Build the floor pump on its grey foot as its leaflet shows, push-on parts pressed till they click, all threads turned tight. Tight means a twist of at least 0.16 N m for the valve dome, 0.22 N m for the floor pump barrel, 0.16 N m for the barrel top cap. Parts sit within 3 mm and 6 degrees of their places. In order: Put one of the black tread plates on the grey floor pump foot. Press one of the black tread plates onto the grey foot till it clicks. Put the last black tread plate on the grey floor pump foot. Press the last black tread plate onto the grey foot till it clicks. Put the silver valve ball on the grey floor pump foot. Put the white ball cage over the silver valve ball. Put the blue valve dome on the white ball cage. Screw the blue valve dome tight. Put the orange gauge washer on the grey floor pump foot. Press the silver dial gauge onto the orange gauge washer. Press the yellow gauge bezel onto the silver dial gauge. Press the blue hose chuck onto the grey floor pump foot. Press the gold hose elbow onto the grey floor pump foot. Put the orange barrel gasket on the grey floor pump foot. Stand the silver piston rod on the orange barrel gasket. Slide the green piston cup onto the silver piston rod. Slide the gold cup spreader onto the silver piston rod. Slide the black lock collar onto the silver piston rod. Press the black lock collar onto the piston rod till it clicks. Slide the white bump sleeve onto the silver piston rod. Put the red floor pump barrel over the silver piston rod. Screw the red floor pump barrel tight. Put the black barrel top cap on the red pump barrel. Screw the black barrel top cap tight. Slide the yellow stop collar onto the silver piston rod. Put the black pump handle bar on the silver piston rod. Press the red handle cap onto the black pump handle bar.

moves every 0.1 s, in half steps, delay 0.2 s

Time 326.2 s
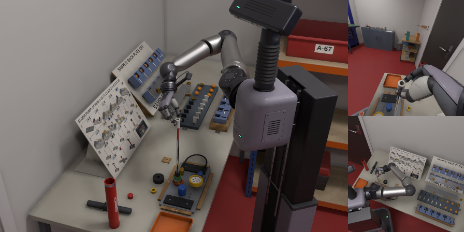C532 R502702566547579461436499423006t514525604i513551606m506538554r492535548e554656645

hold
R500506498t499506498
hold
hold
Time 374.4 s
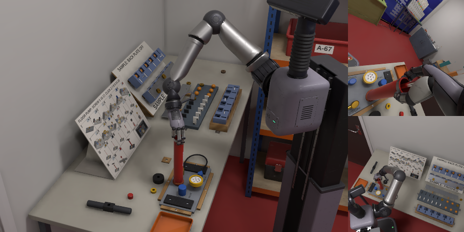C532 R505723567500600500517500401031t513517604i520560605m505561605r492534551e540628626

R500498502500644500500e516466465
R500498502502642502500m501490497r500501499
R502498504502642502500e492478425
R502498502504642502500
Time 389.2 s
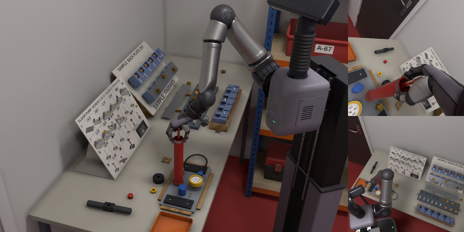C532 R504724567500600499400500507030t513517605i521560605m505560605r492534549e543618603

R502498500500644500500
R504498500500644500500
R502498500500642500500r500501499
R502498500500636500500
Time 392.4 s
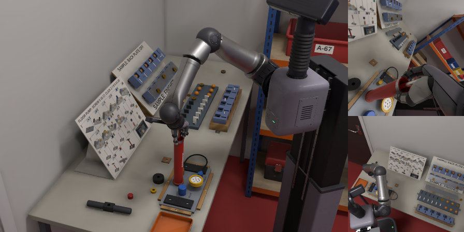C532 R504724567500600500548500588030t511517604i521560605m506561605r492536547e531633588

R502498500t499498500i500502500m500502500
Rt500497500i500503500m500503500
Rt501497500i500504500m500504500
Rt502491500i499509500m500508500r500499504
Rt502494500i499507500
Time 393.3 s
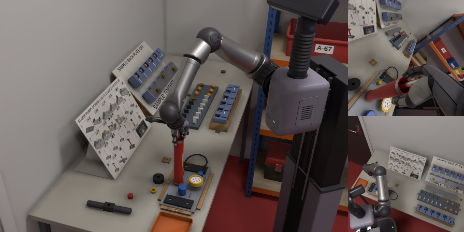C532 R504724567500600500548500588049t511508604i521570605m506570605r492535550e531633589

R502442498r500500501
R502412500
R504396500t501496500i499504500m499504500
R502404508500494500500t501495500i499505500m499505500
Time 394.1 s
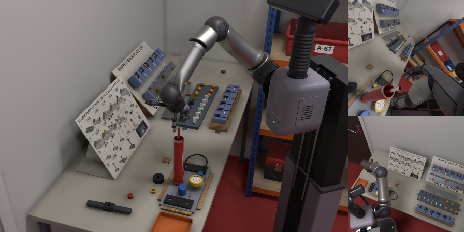C532 R504707568500600500547500588057t513504605i520574605m505575605r492534555e537623593

R490476543500450500500
R489480545500448500500
R489484545500448500500e528480544
R490488541500448500500
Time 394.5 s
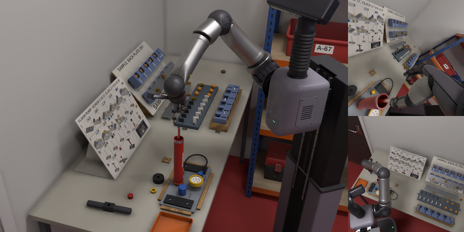C532 R503700574500600500525500597059t513503605i520575605m506575605r492534555e541620599

R490492537502448500500
R488498531502448500500
R488502527502448500500
R489510523500448500500
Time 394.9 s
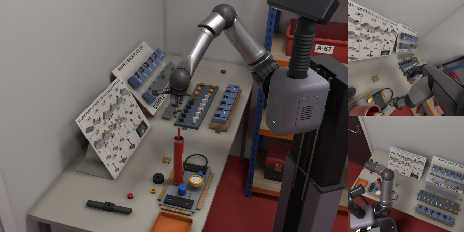C532 R501698581500600500496500600059t513503605i520575605m506575605r492534555e545617606

R489516517500448500500
R489522511500448500500
R488528505500448500500
R488534501500448500500
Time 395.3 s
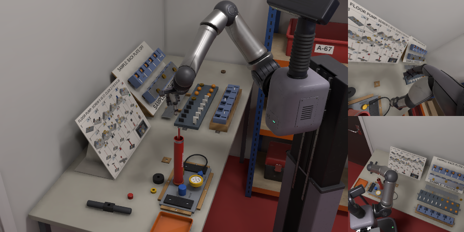C532 R499699586500600500468500595059t513503605i520575605m506575605r492534555e547616613

R488540495500448500500
R488546493500448500500
R488548491500448500500
R489548489500448500500
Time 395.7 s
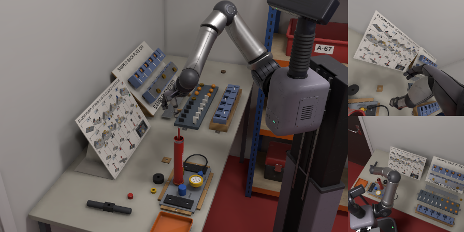C532 R496705587500600500442500582059t513503605i520575605m506575605r492534555e547618617

R491546489500450502500
R494534492500462502500
hold
hold
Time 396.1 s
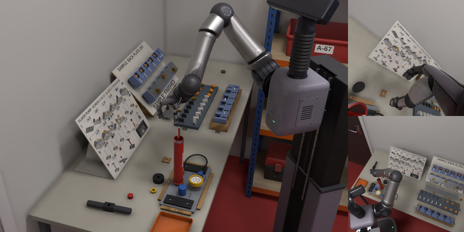C532 R494712585500600500421500562059t513503605i520575605m506575605r492534555e545621620

hold
hold
hold
R496514496500484500500
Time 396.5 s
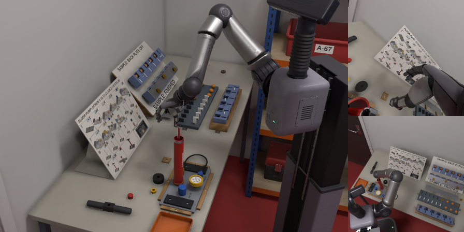C532 R494715585499600500416499554059t513503605i520575605m506575605r492534555e544622621

R492530492500468500500
R488542491500456500500
R489546489500450500500
R488548491500448500500
R489548489500448500500
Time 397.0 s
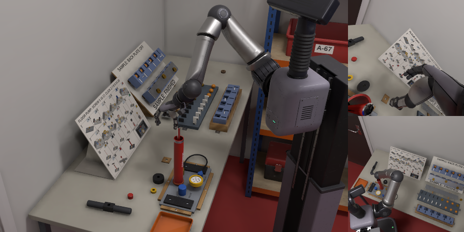C532 R493718584500600500411499545059t513503605i520575605m506575605r492534555e543623622

R489550489500448500500
R489550489500448500500
R489550489500448500500
R489550489500448500500
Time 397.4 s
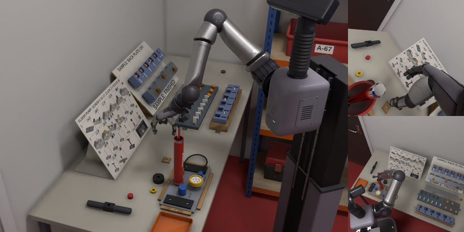C532 R490727583500600500401500515059t513503605i520575605m506575605r492534555e540628624

R489548489500448500500
R488548491500448500500
R488548491500448500500
R488550491500448500500
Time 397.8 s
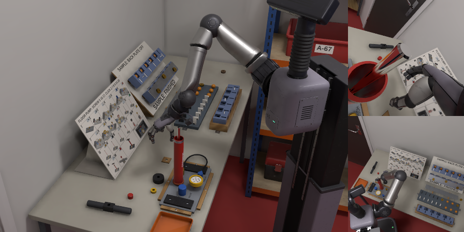C532 R488735581500600500401500487059t513503605i520575605m506575605r492534555e536634627

R488550491500448500500
R489550489500448500500
R489548489500448500500
R489548489500448500500
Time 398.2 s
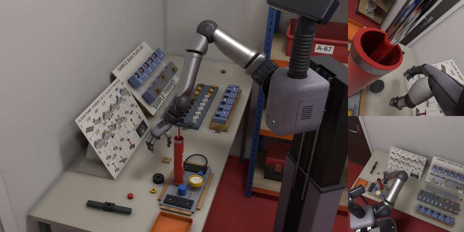C532 R486743580500600501409500459059t513503605i520575605m506575605r492534555e533641629

R488548491498448500500
R488550491498448500500
R488550491500448500500
R488550491500448500500
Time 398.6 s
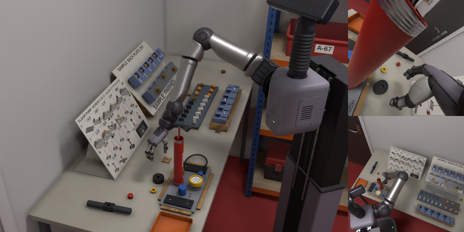C532 R484750579500600501422500437059t513503605i520575605m506575605r492534555e530648630

R490548491500450502500
R490550493500456502500
R494554496500470500500
R498556498500484500500
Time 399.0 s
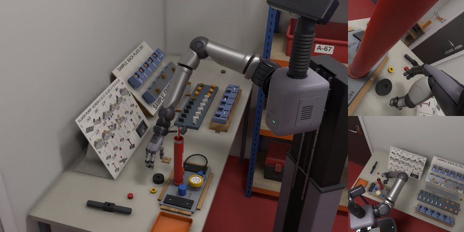C532 R482759577500600500446500416059t513503605i520575605m506575605r492534555e527658629

R500544498
hold
R500510498
hold
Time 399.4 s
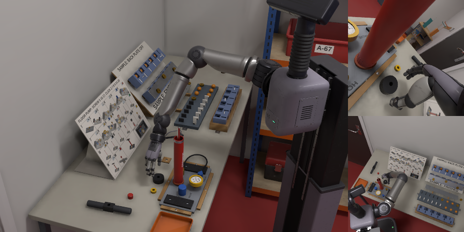C532 R481767577500600500458500409059t513503605i520575605m506575605r492534555e525667628

hold
hold
R514508493
R525518487
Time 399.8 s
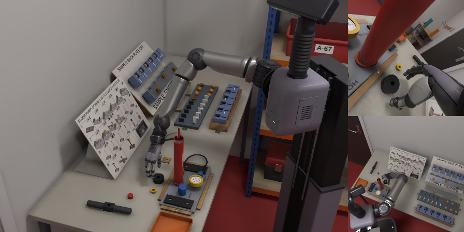C532 R481769577500600500458500409059t513503605i520575605m506575605r492534555e525668628

R525534487
R517542491
R506534496
R504522498
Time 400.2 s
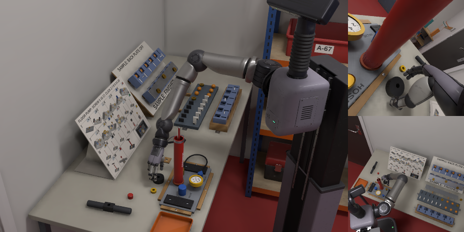C532 R484772575500600500458500409059t513503605i520575605m506575605r492534555e525670629

hold
hold
hold
Rt500504500i500495500m500496500
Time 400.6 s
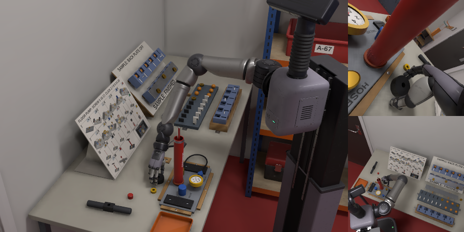C532 R484776575500600500458500409059t513503605i520575605m506575605r492534555e525674628

Rt500505500i500494500m500495500
Rt500505500m500495500
Rt500505500i500495500m500495500
Rt500504500i500495500m500495500
Rt500504500i500495500m500495500
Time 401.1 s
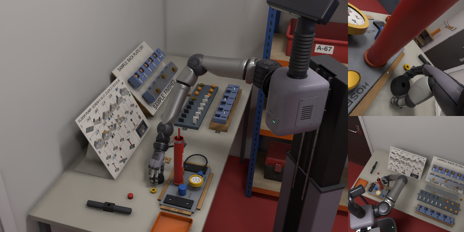C532 R484776575500600500458500409050t513507605i520570605m506571605r492534555e525675628

Rt500504500i500495500m500495500
Rt500499500i500501500m500495500
Rt500503500i500499500m500499500
Rt500508499i500497500m500498499r500500499
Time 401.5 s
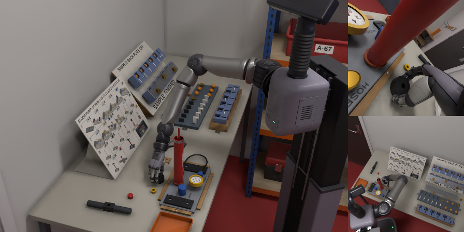C532 R484776575500600500458500409043t513510605i520565605m506565606r492534555e525675628

Rt500511499i500496500m500497499r500500497
R500492498t500509499
R500486498t501509499i499494499m500495499
R502474498r500500498
R502466498r500500498
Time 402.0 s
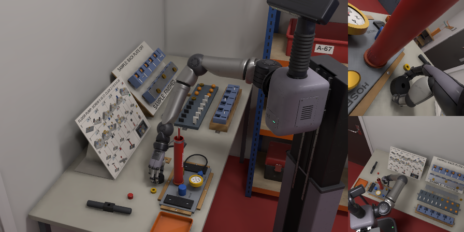C532 R484776575500600500458500409041t513511604i520566606m506565605r492534553e525674628

R502456500
R502454500r500500498
R502462500
R502476498
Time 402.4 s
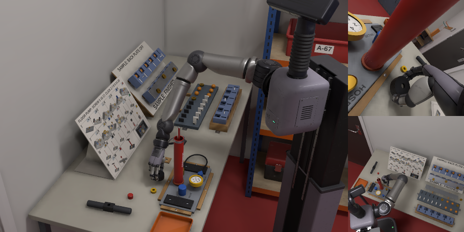C532 R484773575500600500458500409041t513511604i520565605m506565605r492534551e526670629

R502488498500498500500r500501498
R500494498
hold
hold
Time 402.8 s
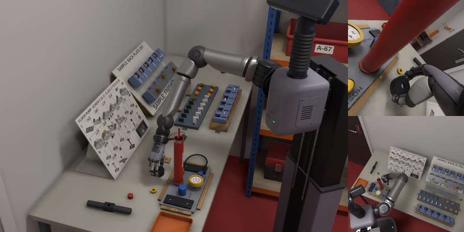C532 R484767575500600500458500409041t513511604i520565605m506565605r492534549e526666629

Rt500510499r499501499
hold
R502494498
R502474498500492500500
R502446498500482500500
R502412498500470500500e508430494
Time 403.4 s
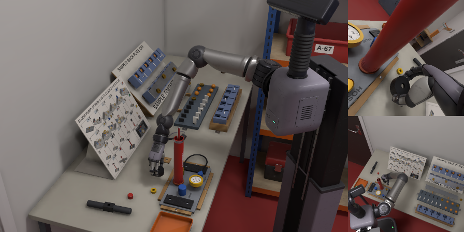C532 R484767575500600500459500409041t513511604i520565605m506565605r491536547e526666629

R504384498500462500500e516408493
R504364498500456500500
R506356498500452500500
R506350498502450498500
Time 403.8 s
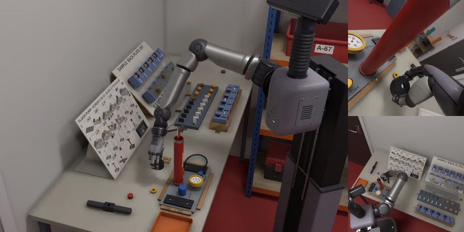C532 R484756575500600500471500404041t512511604i520565605m506565605r491536547e527657629

R506348500502450498500
R504348500502450498500
R506348498502450500500
R510352497500448500500
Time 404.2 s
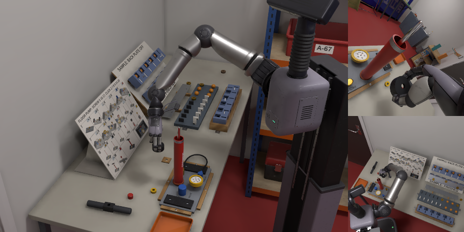C532 R484733574500600500497500400041t512511604i520565605m506565605r491536547e532643628

R518362493500448500500
R541384484500448498500
R568412474502448498500
R592444463502450498500
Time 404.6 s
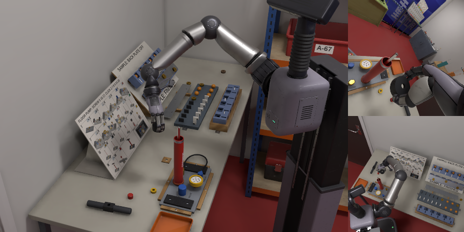C532 R485712574499600500521500402041t512511604i520565605m506565605r491536547e536634627

R602470460502454500500
R584502469500466500500
R557526479
R529530490500490498500
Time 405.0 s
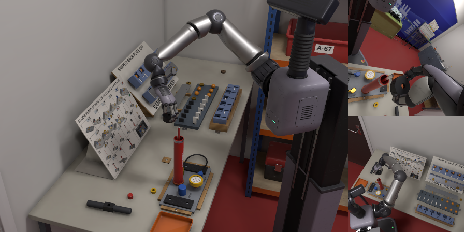C532 R498698569500600500550500414041t512511604i520565605m506565605r491536547e540628626

R512522495
hold
R504504496500500500500
Rt502510500
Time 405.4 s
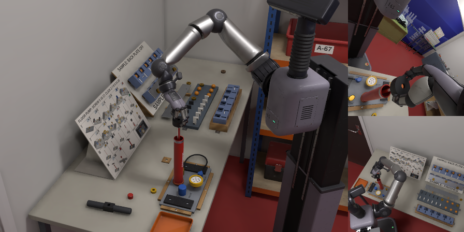C532 R504702567500600500558500418041t512511604i520565605m506565605r491536547e541628627

hold
hold
R500500496
R498500496
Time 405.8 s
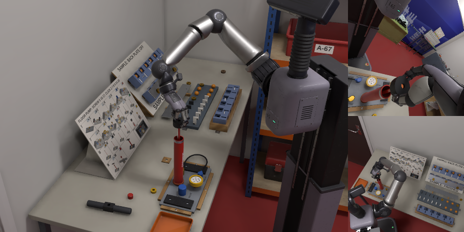C532 R505703567500600500558500418041t513511605i520565605m506565605r491536547e540628627

R498502496
R500502496498500500500t500510499
R502506498
R502510498
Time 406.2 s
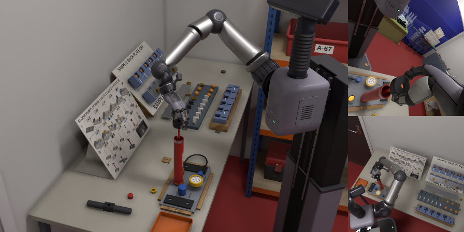C532 R504703567500600500558500418041t514511605i520565605m506565605r491536547e540629626

R502512498
R502512498
R502510498
hold
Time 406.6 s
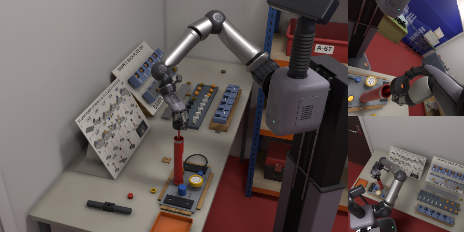C532 R504705567500600499558499418041t513511605i520565605m506565605r491536547e539629626

R502504498
hold
hold
hold
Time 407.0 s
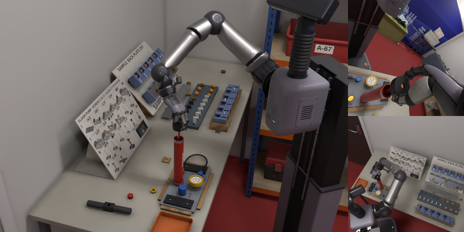C532 R504706567500600499558499418041t513511605i520565605m506565605r491536547e539630626

R502500498504500500500
R502502498
R502508498504500500500t499510499i500495500
R502516498
R502528500
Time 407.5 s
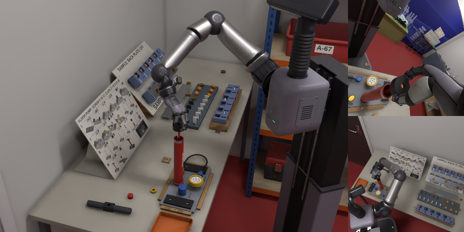C532 R504706567500600500558500418041t513511605i520565605m506565605r491536547e539630626

R502540500
R502550500
R502552498
R502544498
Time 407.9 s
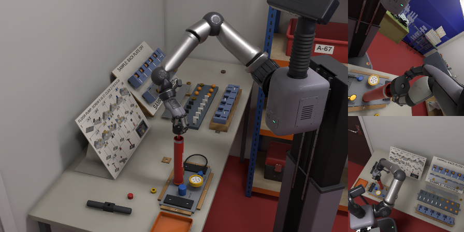C532 R504710567500600501558501418041t512511605i520565606m506565605r491536547e537631625

R502534498
R502522498
Rt501510499m499495499
hold
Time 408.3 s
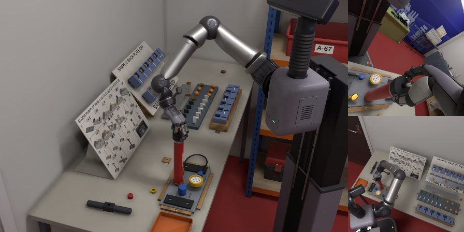C532 R504718567501600501558501418041t512511605i520565606m506565605r491536547e535634625

hold
hold
R500500498502542502500t502512498i499494499e519480511
R500500498502582500500t502518497i499491499m500492498r500500501
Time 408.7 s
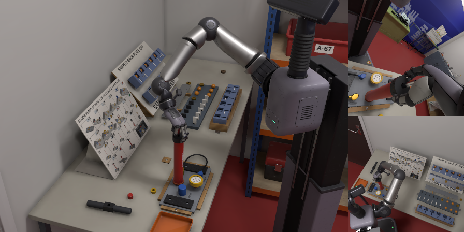C532 R504720567500600501558501418041t512511605i520565606m505565605r491536547e534635624

R500498498500616500500t502520496i499490498m500491497
R500498500500628500500t501521496i499489498m500490498
R500498500500634500500
R500498500500634502500t502521496i499490498m500491498r500501499
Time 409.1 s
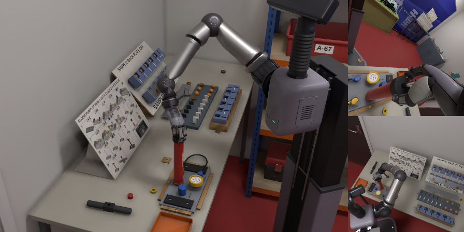C532 R504720567500600502536502407040t513511605i520565606m505564605r491536547e538631627

R500498500500636502500
R500498502500636502500
R500498502500636502500e528442401
R500498502500636502500
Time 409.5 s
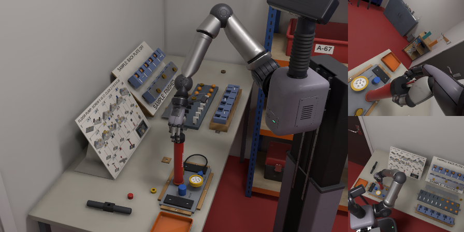C532 R504720567502600501465501406040t512511605i520564605m505563605r491536547e546622625

R500498504502636500500
R502498504502634500500e535464330
R502498502502632502500e544480320
R502498502502628502500e530498361
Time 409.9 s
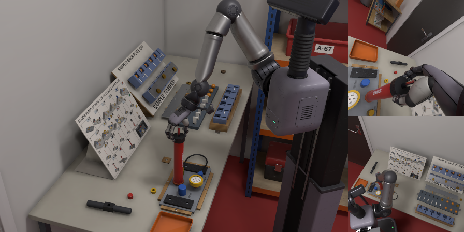C532 R504720567502600498407501464040t512511605i520564605m505564605r491537547e550613607

R502498502502628502500e507514408
R502500500500630500500
R504500500500632498500
R506500498500630498500t503522496
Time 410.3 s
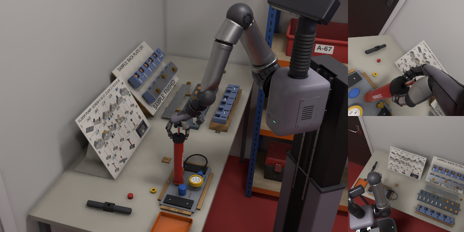C532 R504720567500600498406500534040t512511605i520564605m505563605r491537547e555611584

R508500498500600498500
R506500498500562498500
hold
hold
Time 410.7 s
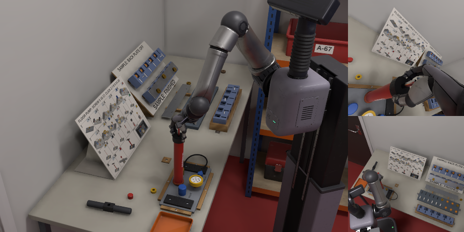C532 R504720568499600499450500586040t512510605i520563605m505563605r491537547e550616579

hold
hold
Rt502518497i499492499m500493498
Rt501508499i499497499m500497499
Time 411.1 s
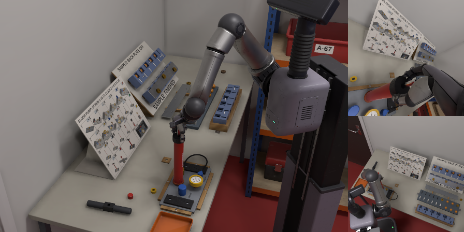C532 R504720568499600499461501592040t513511605i520564605m505563605r491537547e548617579

R500498500500496500500t500499500i500501500m500501500
R500498500500484500500t500498500i500502500m500502500
R500498498500446500500t500497500i500503500m500503500e522482503
R500498498500406500500t500497500i500504500m500504500
R500498496502376500500t499496500i500506500m500506500r500498503
R504498496502364500500t499498500i500504500r500499504
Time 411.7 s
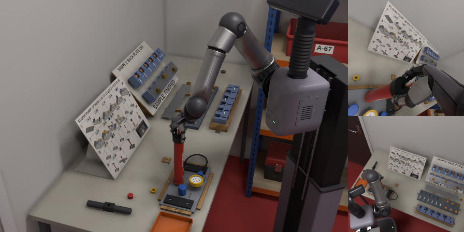C532 R504720568499600499452501588045t514508605i520566605m505566605r491537547e549616580

R508500496502364498500r500499504e516476567
R510500497502366498500t500502500r500499505e488490615
R508500496502364498500e469506655
R506500498500360500500r501499504
